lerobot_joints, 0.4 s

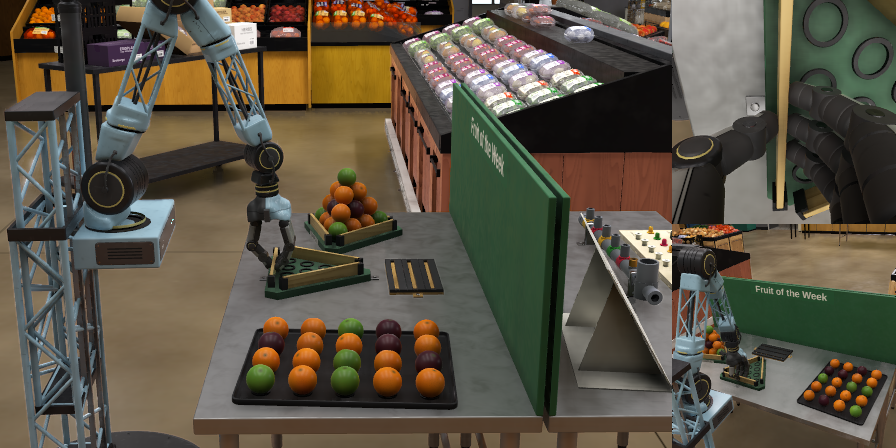R joints 10 15 17 145 -17 17 27, 447 37 54, 7 0 -100, 99 -7 7, 2, tips 0 -15 176, 30 10 179, 0 10 179, -30 11 178. Torso joints 486. Base. Camera 487 -2325 845, 5 96 -28, 100 -5 -1
{"j1.pos": 9.7, "j2.pos": 15.3, "j3.pos": 16.7, "j4.pos": 145.0, "j5.pos": -17.4, "j6.pos": 16.8, "j7.pos": 26.9, "grip.pos": 2, "thumb_x.pos": 0.0, "thumb_y.pos": -15.3, "thumb_z.pos": 175.7, "index_x.pos": 30.3, "index_y.pos": 9.9, "index_z.pos": 178.5, "middle_x.pos": 0.0, "middle_y.pos": 10.4, "middle_z.pos": 178.5, "ring_x.pos": -30.3, "ring_y.pos": 11.2, "ring_z.pos": 178.0, "t1.pos": 485.9, "forward.pos": 0.0, "left.pos": 0.0, "turn_left.pos": 0.0}

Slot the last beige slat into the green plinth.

{"j1.pos": 9.3, "j2.pos": 15.6, "j3.pos": 16.4, "j4.pos": 145.1, "j5.pos": -17.8, "j6.pos": 16.4, "j7.pos": 27.3, "grip.pos": 6, "thumb_x.pos": 0.0, "thumb_y.pos": -23.3, "thumb_z.pos": 179.6, "index_x.pos": 30.3, "index_y.pos": 37.9, "index_z.pos": 185.5, "middle_x.pos": 0.0, "middle_y.pos": 25.4, "middle_z.pos": 183.5, "ring_x.pos": -30.3, "ring_y.pos": 26.2, "ring_z.pos": 183.0, "t1.pos": 485.9, "forward.pos": -0.1, "left.pos": 0.0, "turn_left.pos": 0.0}
